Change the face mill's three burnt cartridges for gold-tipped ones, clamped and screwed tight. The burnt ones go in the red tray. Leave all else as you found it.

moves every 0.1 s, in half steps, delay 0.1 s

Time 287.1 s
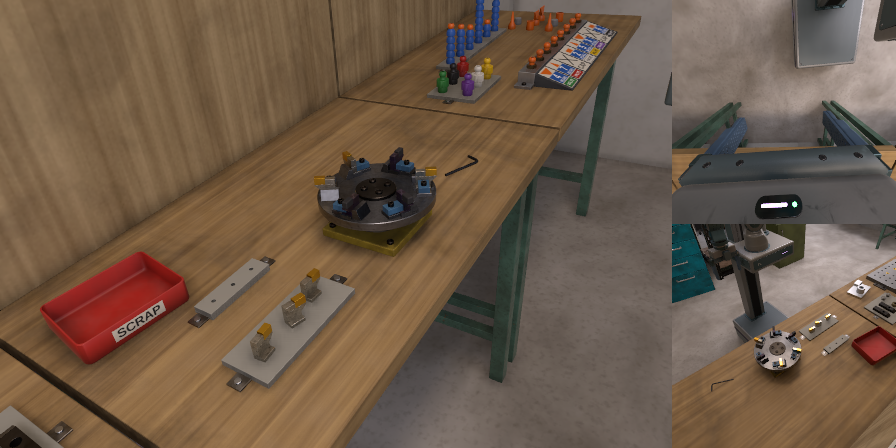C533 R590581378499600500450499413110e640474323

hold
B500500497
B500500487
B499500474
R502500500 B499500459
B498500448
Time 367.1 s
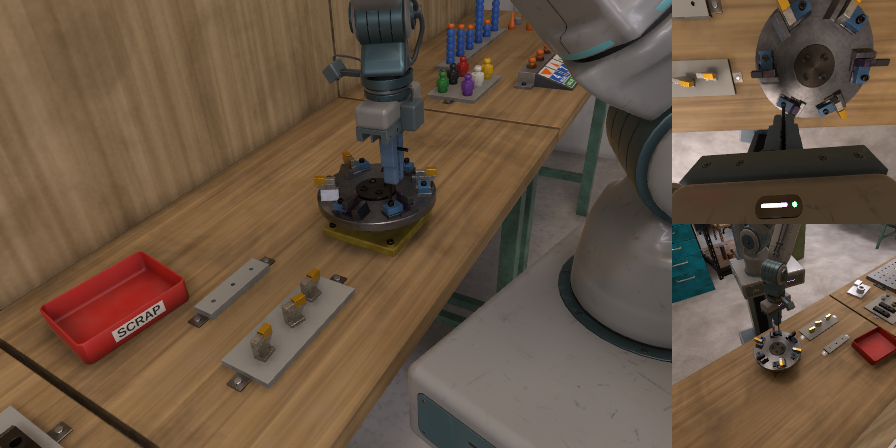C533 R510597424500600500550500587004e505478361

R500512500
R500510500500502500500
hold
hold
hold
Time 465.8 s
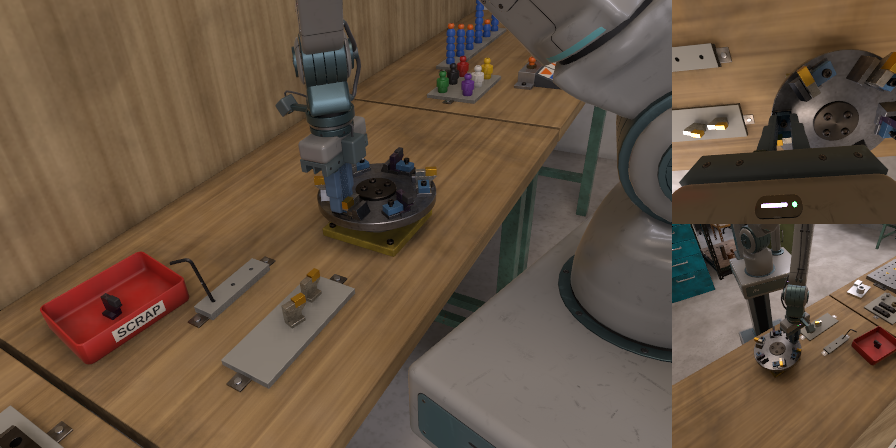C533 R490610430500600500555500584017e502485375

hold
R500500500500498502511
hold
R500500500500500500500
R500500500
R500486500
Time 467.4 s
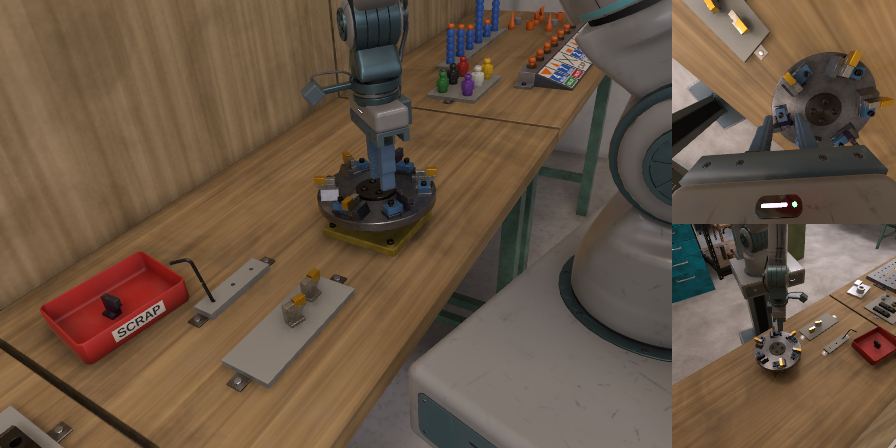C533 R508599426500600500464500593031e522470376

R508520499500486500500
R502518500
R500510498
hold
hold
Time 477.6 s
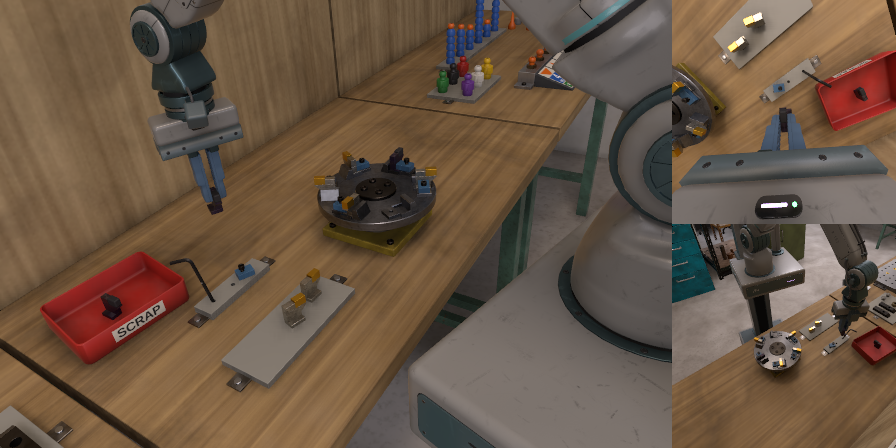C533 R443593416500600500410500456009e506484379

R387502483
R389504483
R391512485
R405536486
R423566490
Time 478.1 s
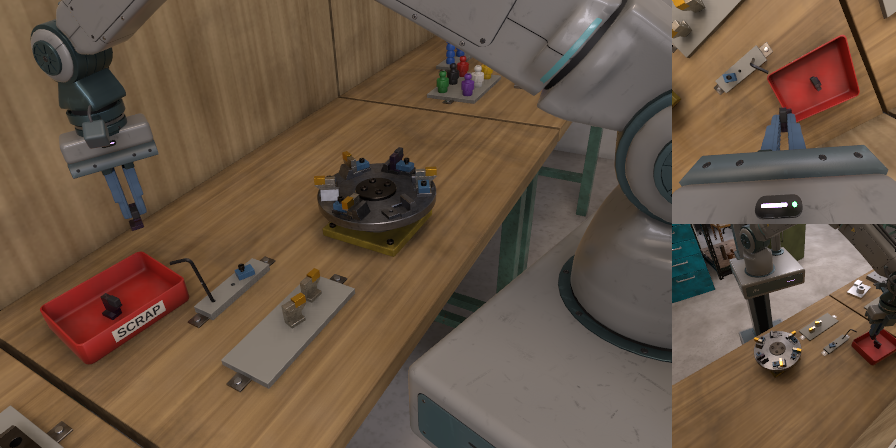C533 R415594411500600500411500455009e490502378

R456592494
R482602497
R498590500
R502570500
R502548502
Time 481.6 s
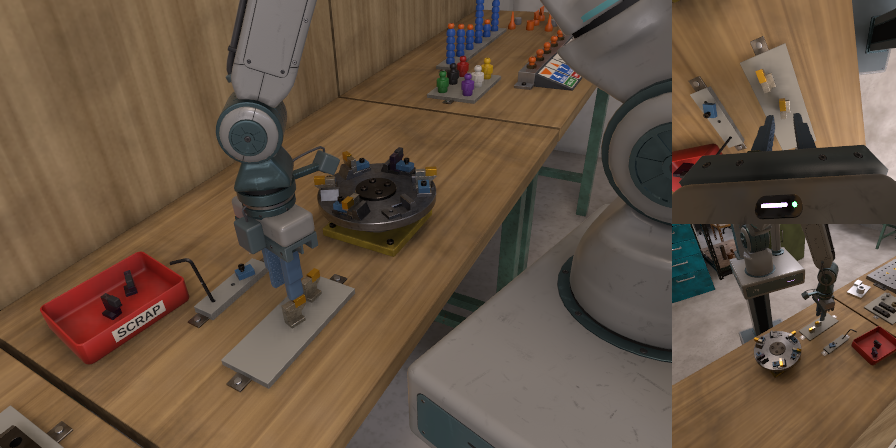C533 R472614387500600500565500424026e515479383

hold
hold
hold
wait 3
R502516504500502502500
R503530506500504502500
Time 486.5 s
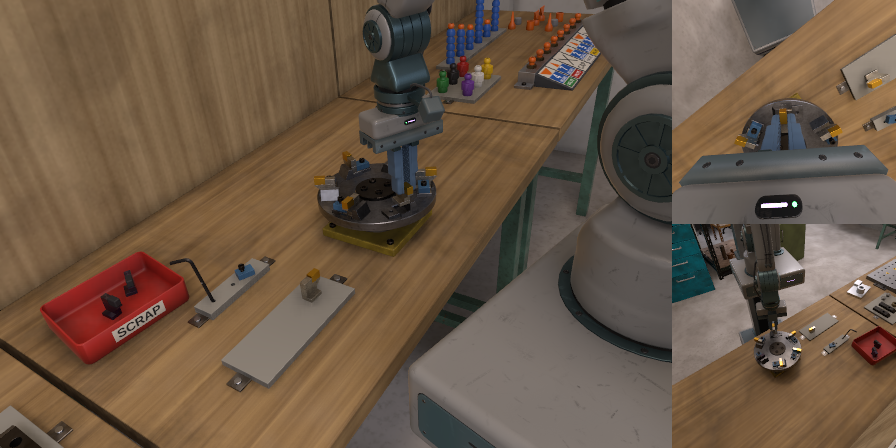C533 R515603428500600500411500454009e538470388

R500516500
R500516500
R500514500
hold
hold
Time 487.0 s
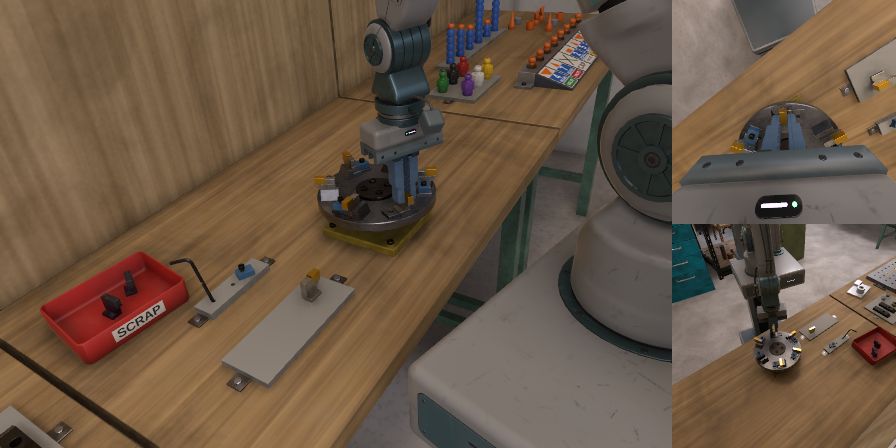C533 R515607428500600500411500454009e536472391

R500502500500500500512
hold
hold
hold
R500494500500502500506
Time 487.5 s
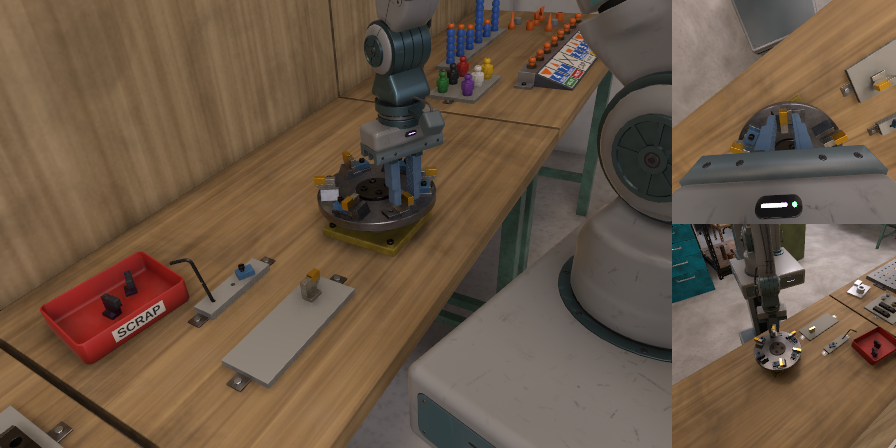C533 R515607428500600500411500454021e536472391

R494470500500504500500
R482446497500512500500
R449450488500534500500
R411474481500560498500
R389492479500574498500
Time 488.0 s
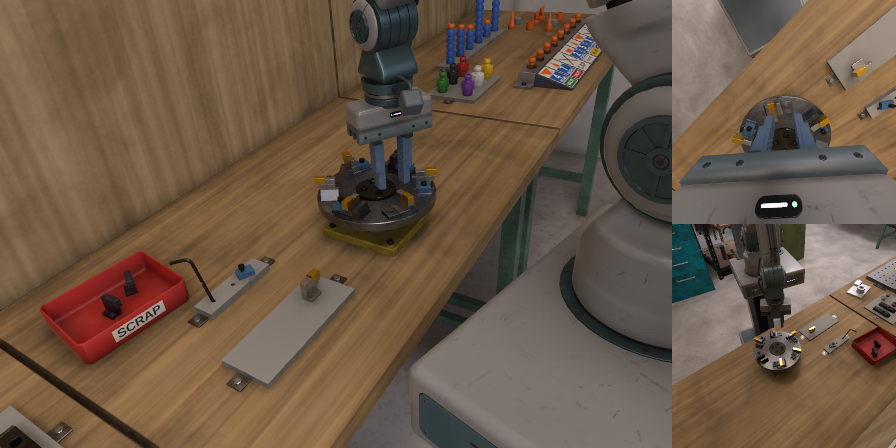C533 R508598426499600500405499470027e536468385

R386500476500576498500e432518472
R390500475502576500500
R390500477502578500500
R388502477502578500500
R388502477502578500500
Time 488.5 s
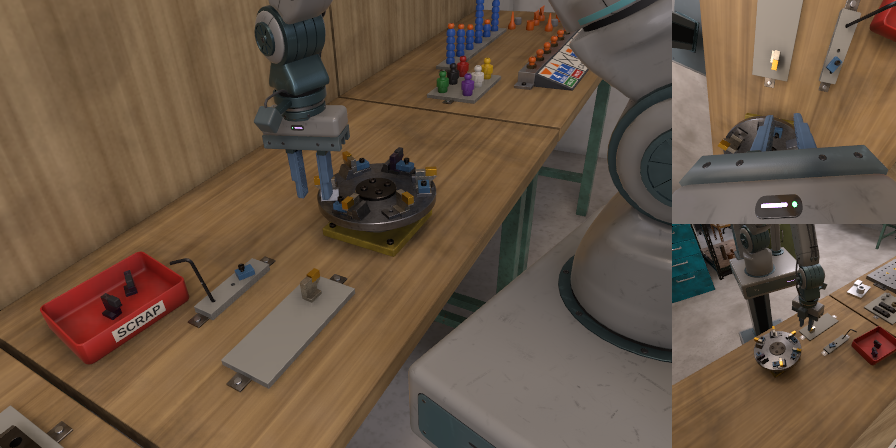C533 R479598419500600500407500537027e518473376

R388506477502576500500
R392514477502574500500
R411544481500560500500
R439572487500544500500
R470580496500524500500
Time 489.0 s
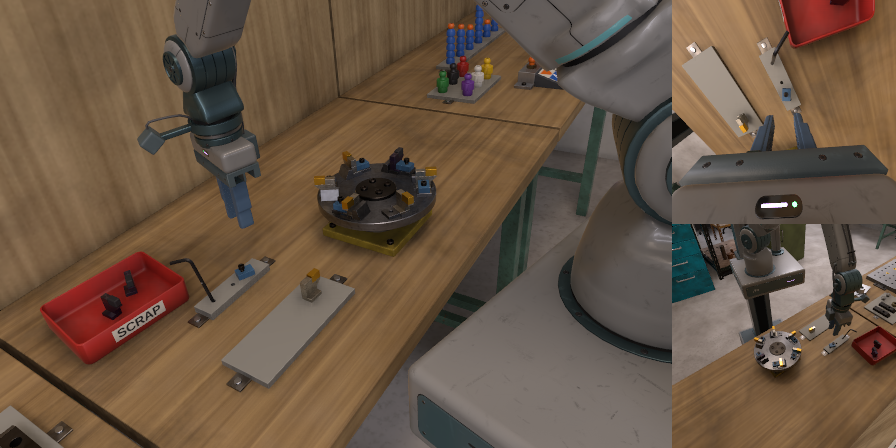C533 R452604413500600499445501583027e499485368

R492570499
R502552500
R502534500
R500518500
hold
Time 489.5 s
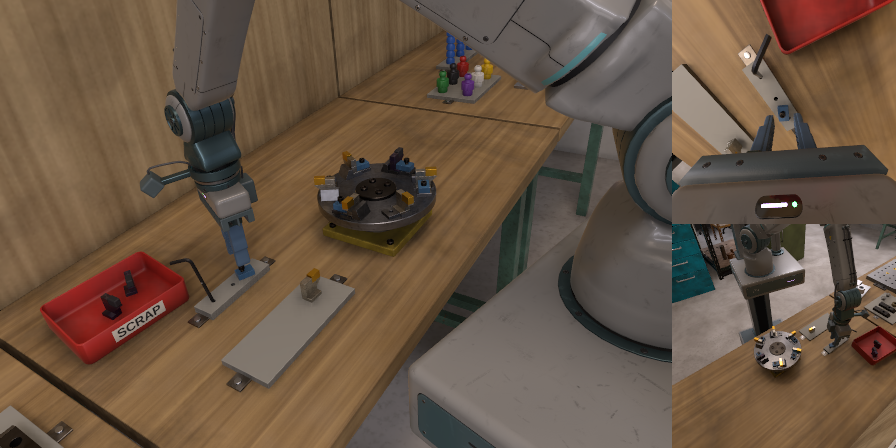C533 R450618413500600500451500587027e491496370

hold
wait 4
R502514500
R502530500
R502536500
R502530500
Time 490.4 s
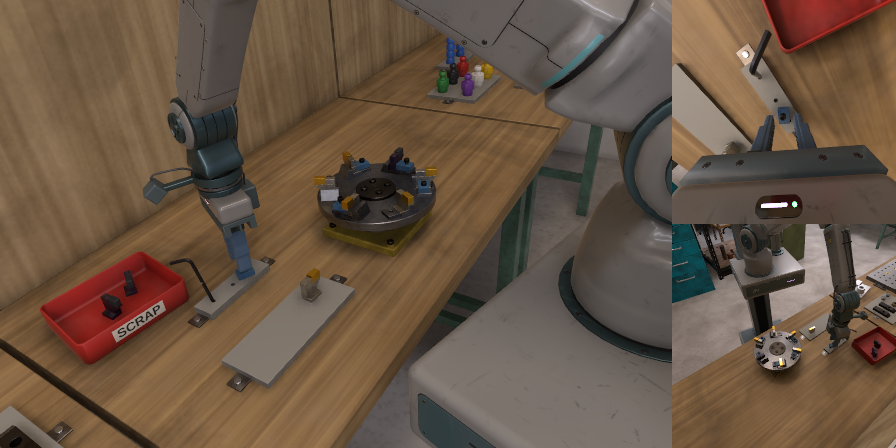C533 R450621413500600500450500587027e490498371

R502518500
R500506500500500500472
hold
hold
R500500500
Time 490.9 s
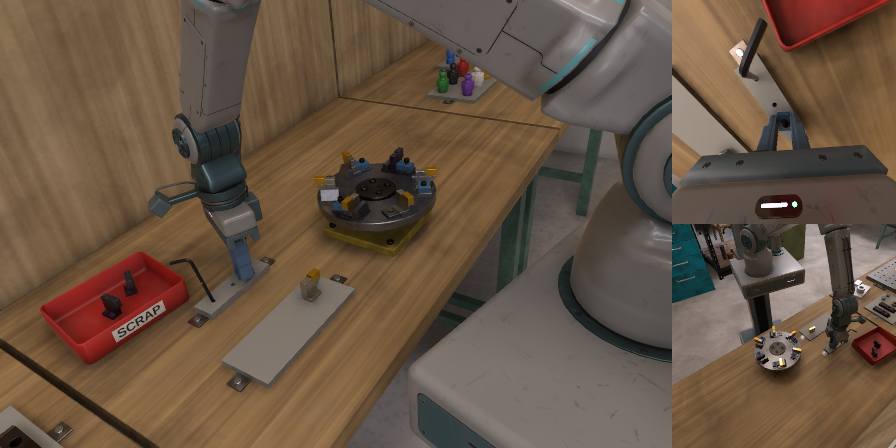C533 R450625413500600500450500587017e489500372

hold
hold
hold
R500470500
R500436500
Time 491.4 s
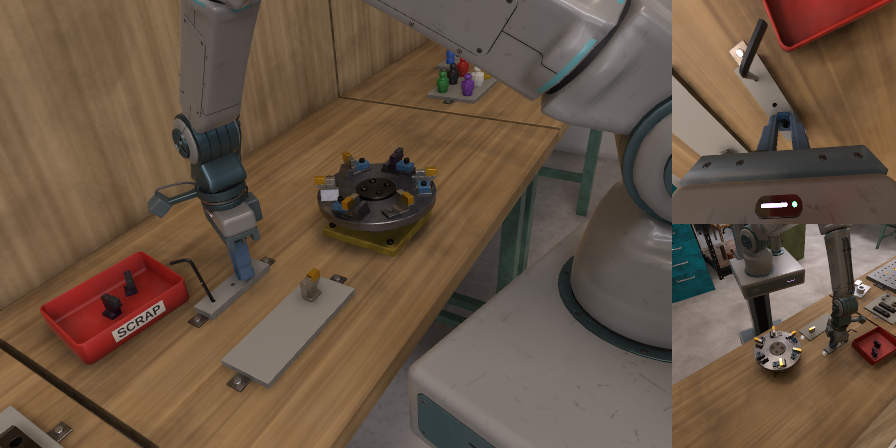C533 R450626413500600500450500587017e489500372

R500408500
R504398502
R516400505500502500500
R535412509
R567446514
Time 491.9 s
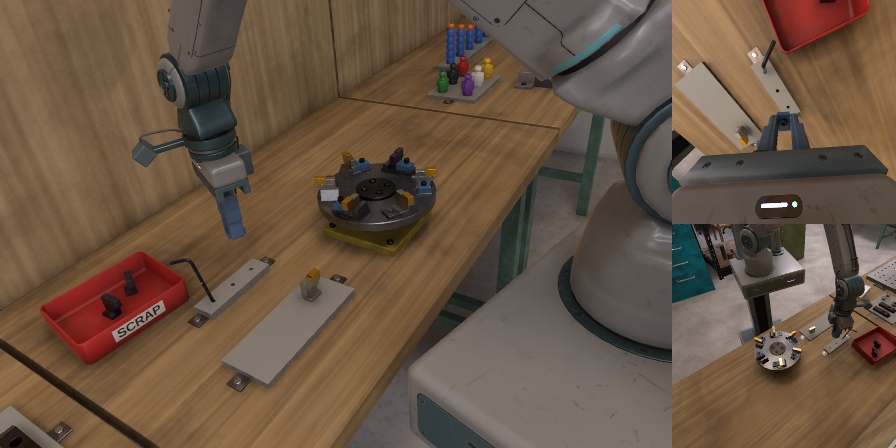C533 R451604413500600500451500587017e497487367

R593480518500502500500
R607498521
R609500521500502498500
R609500521500504498500
R607500521
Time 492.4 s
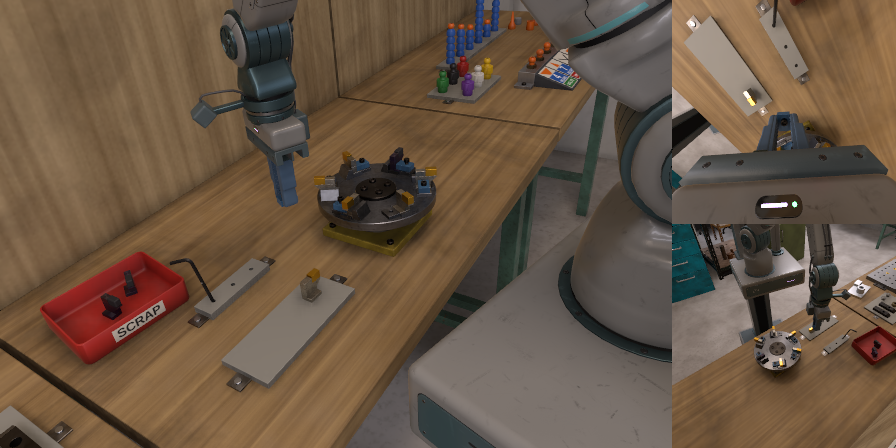C533 R474597418499600500452500588017e510476369

R606498523
R606498523498502500500
R603502521498504500500
R591506518
R559518511
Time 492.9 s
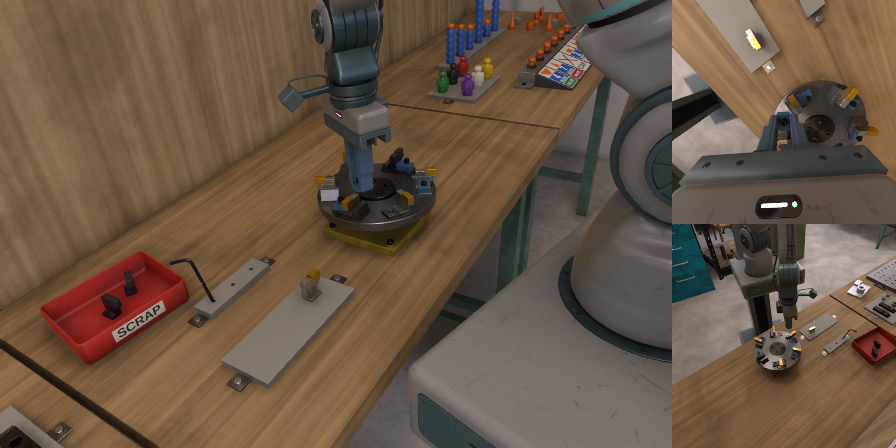C533 R501597424499600500455500589017e522470374

R526528504
R504532500
R498526500
R500514500
hold
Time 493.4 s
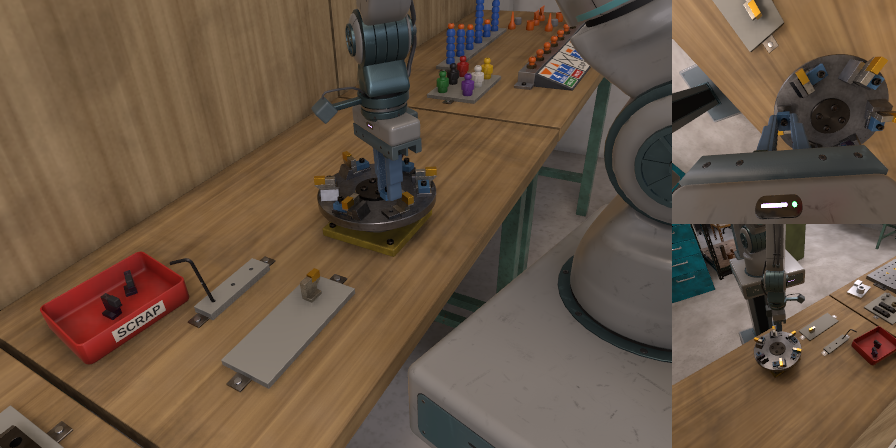C533 R509604425500600500455500589017e523472380

hold
hold
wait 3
R502508500
R502516502
R504518502
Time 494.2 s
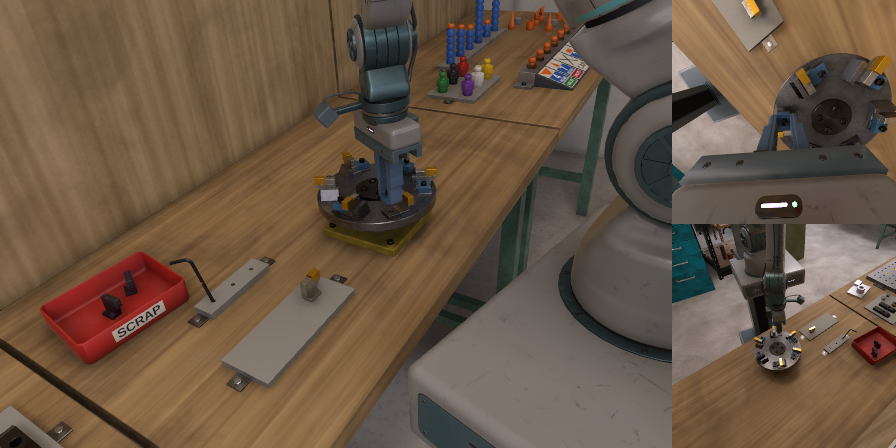C533 R509605426500600500455500589017e523473381

R502516502
R502514500
R500512500
R500510500500498500500
R500506498
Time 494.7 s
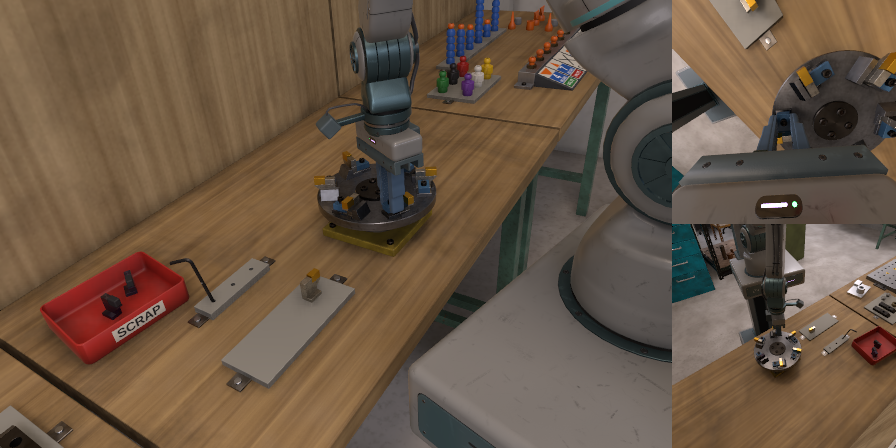C533 R510609426500600500455500589017e521475384

hold
R500500500
hold
hold
R500500500
hold
R500500500500500500511
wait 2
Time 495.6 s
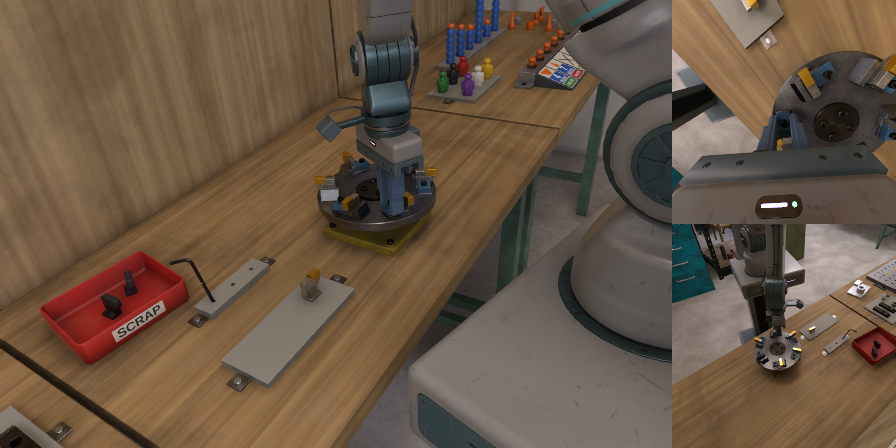C533 R510610426500600500454500589025e521475384

hold
R500494500
R500466502500498500500
R501440506500490500500
R506440525500456500503
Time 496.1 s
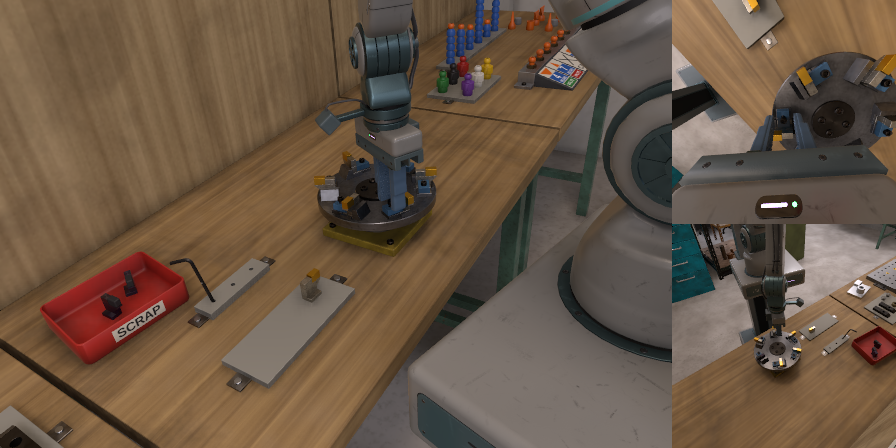C533 R510606426500600500453500588028e522474383

R510460543498420500500
R513482557498402502500
R513494559498396502500
R513500557498396502500
R513502557498396502500
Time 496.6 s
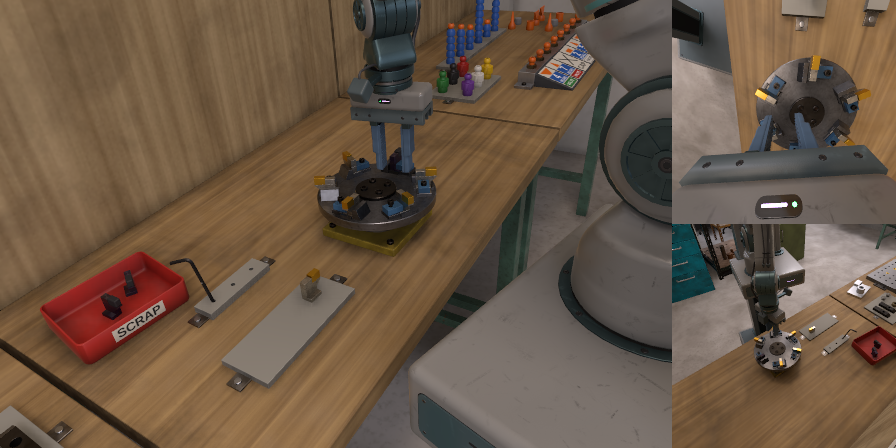C533 R513598438500600500406500533031e531471386

R513502557500396502500
R515500557500394502500
R513502557500394502500
R513502557500398502500
R510506547500414502500
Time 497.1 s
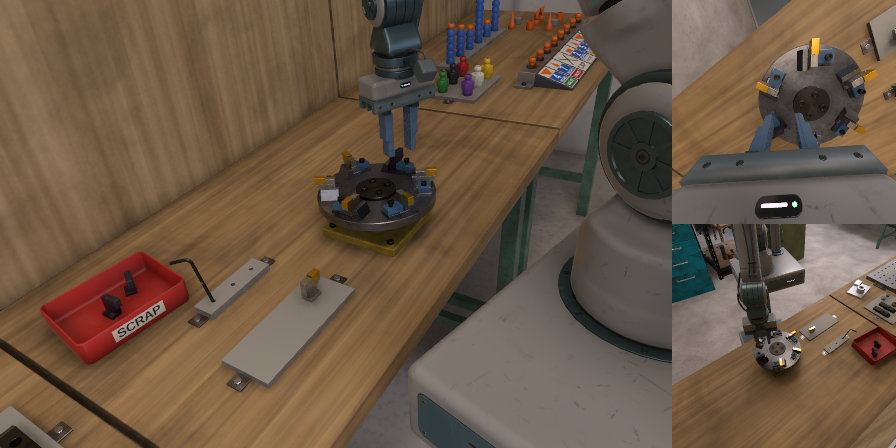C533 R516598453500600500417500444031e541475398

R507510535500436502500
R505520516500464500500
R501524506
R500516500500498500500
hold
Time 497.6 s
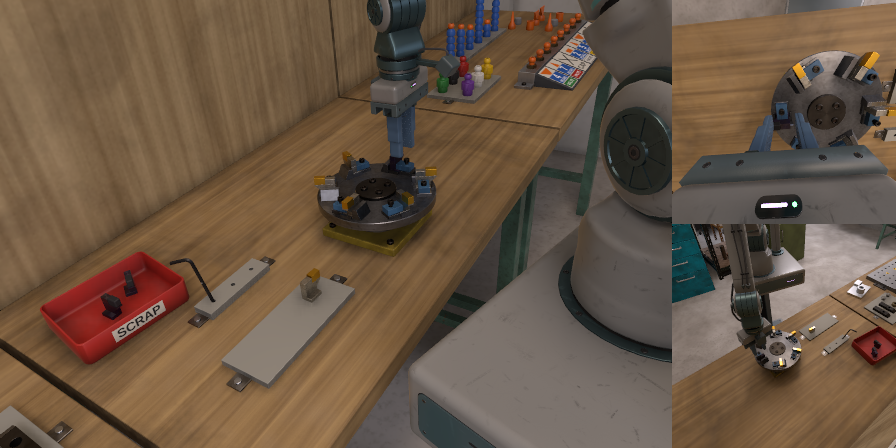C533 R518602459500600500445500417031e545480406

hold
hold
hold
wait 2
R504518500
R506534500
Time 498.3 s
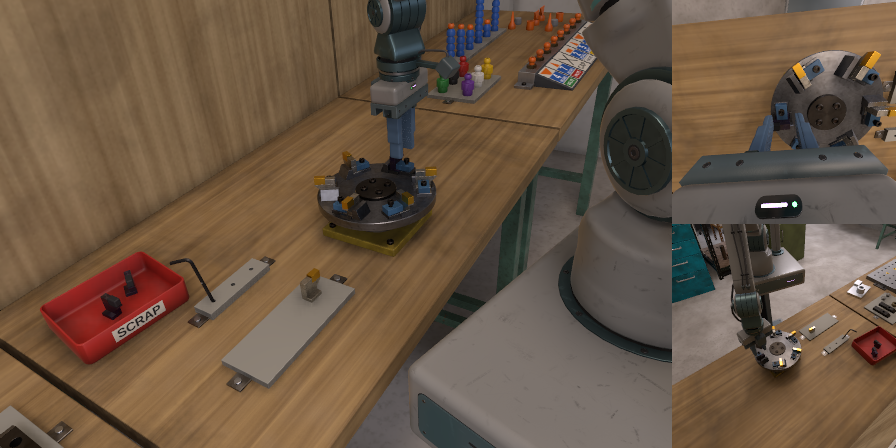C533 R518602459500600500445500417031e545480406

R506540500
R504530500
R502518498
R500506498500500500469
hold
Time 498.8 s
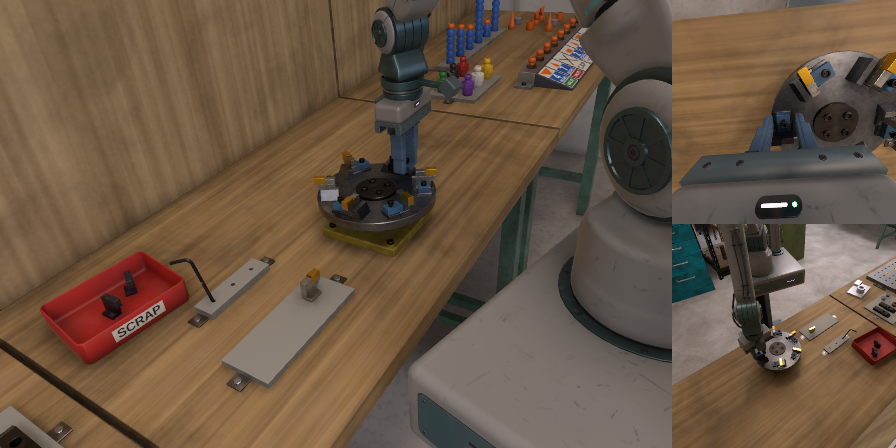C533 R519610459500600500445500417031e544484410

hold
hold
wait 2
R500470500
R496442498
R473434484
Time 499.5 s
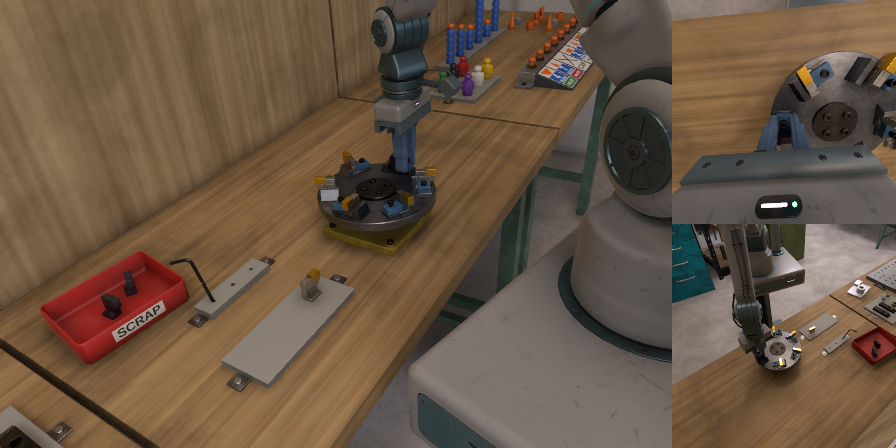C533 R519608459500600500445500417017e545483409

R447450465500498500500
R424474450
R413490441500498498500
R409498438500498500500
R409500440500498500500
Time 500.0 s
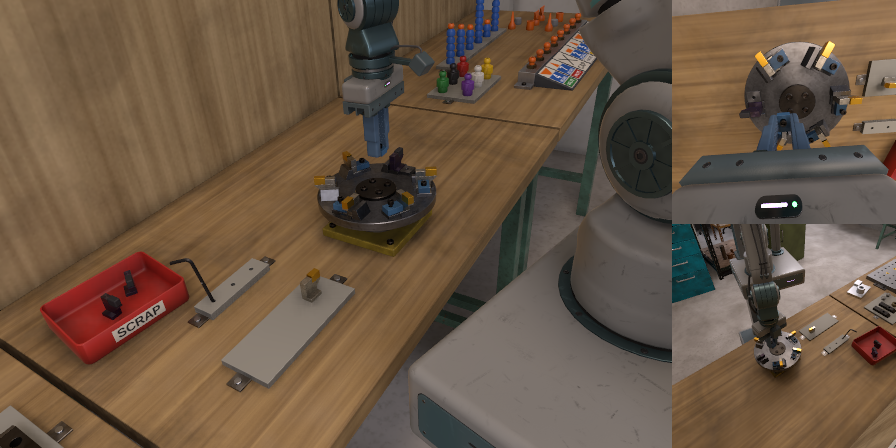C533 R505598450500600500446500416017e539477399

R411500440500498500500
R409500438500496500500
R409500438
R409500440
R409500440500498500500
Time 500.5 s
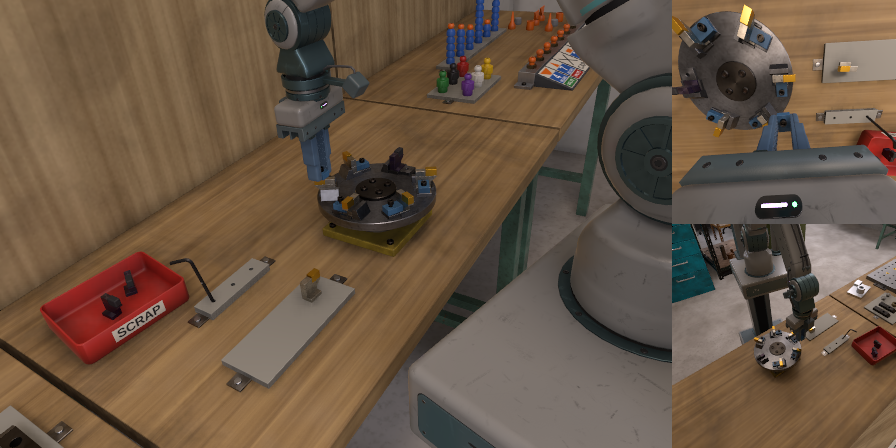C533 R481598434500600500448500415017e527477392

R409502438
R409504440500498500500
R410512442500498502500
R424538450500498502500
R443568459500498500500
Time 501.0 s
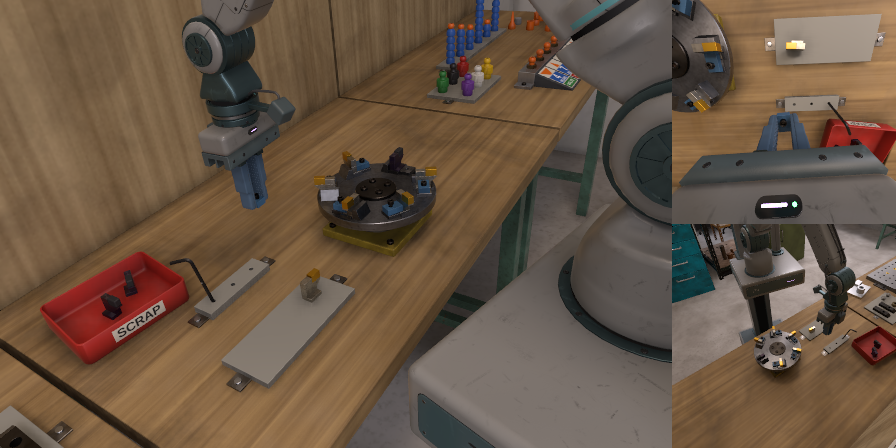C533 R457599418500600500449500414017e513481386

R468592477
R489598493
R500582500
R502558500
R500538500
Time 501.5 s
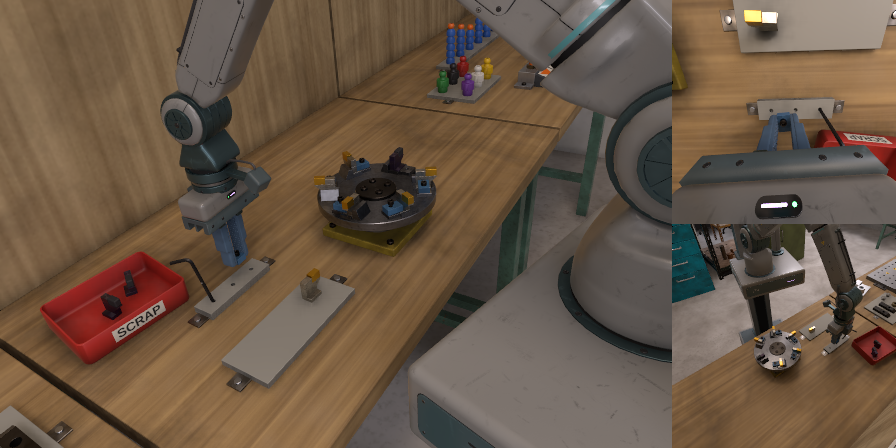C533 R449620413500600500450500413017e501495388

R502526500
R502514500
hold
hold
hold
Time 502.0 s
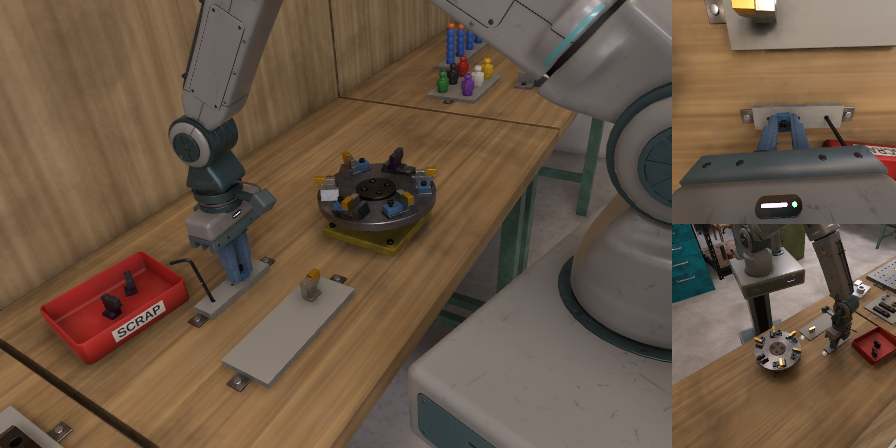C533 R449626412500600500450500413017e498499389

R500500500500500500510
hold
hold
hold
R500494500
R500468500
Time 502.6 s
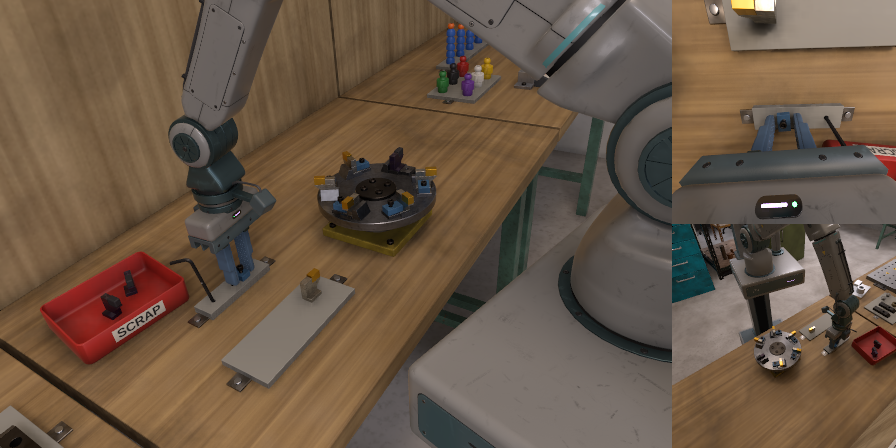C533 R449626412500600500450500413027e498499389

R500438502
R500410502
R502398502500498500497
R515402513500488500500
R536418527500476500500
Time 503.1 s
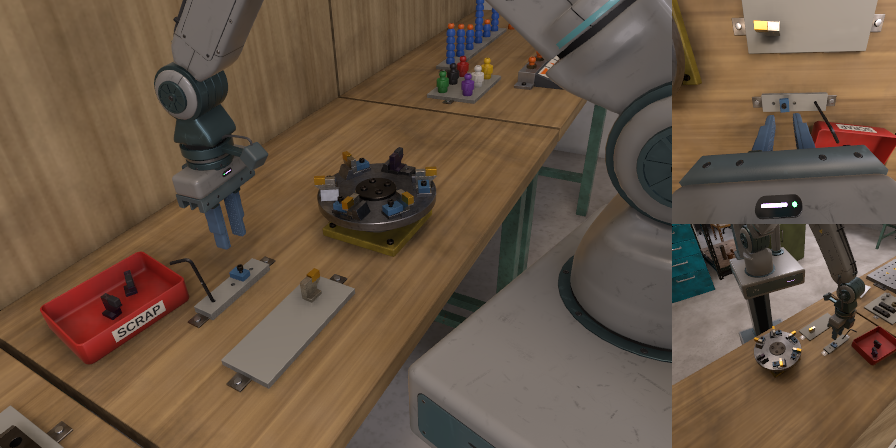C533 R449606413500600500451500413024e505489385

R560452547498462500500
R579482559498448500500
R589500566498442500500
R589500568500442500500
R589500568500442500500
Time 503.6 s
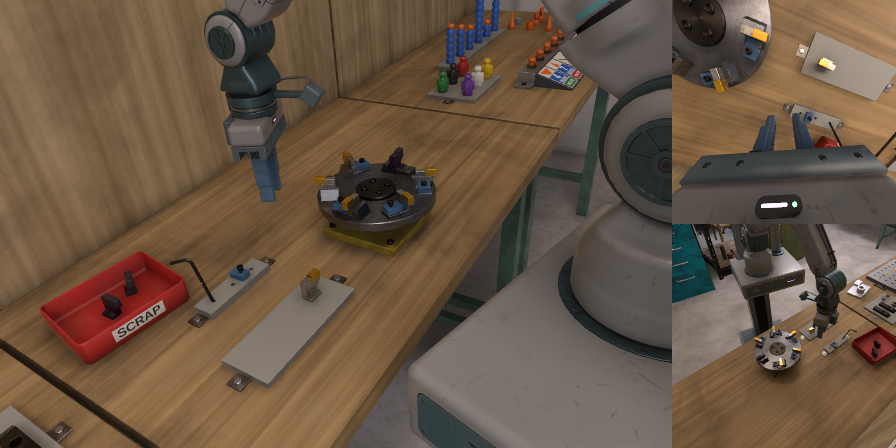C533 R468598426500600500489500401024e520480391

R587500567500440502500
R589500566498440502500
R589498568500442500500
R589500568500442500500
R587500567500442502500
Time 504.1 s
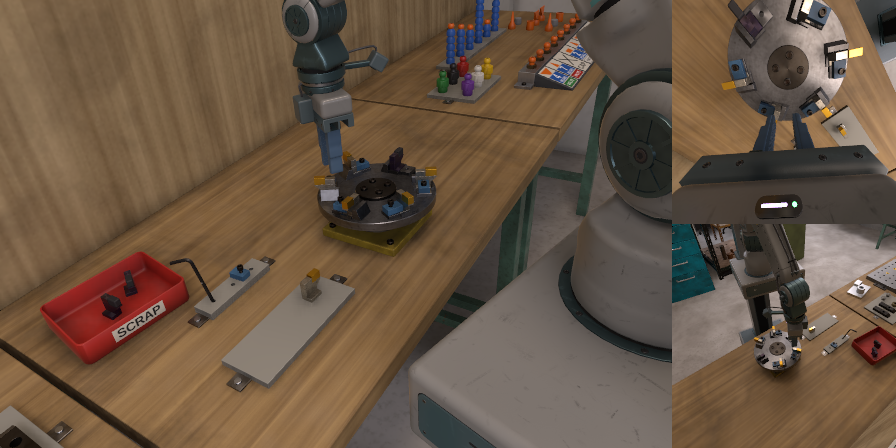C533 R491598444500600500540500408024e538479402

R587500567500440502500
R585500565500442500500
R574502556500450500500
R558504545500460500500
R536512527500476500500
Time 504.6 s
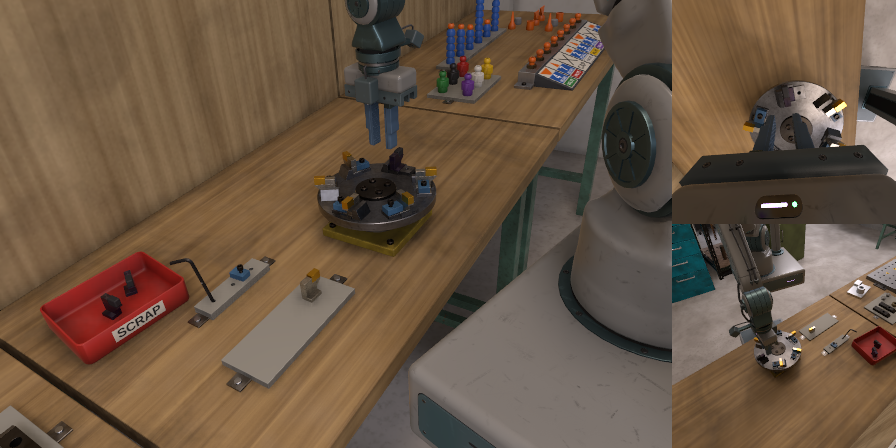C533 R512598460500600500578500438024e555482411

R515518511500488500500
R504514502
hold
hold
R498500500
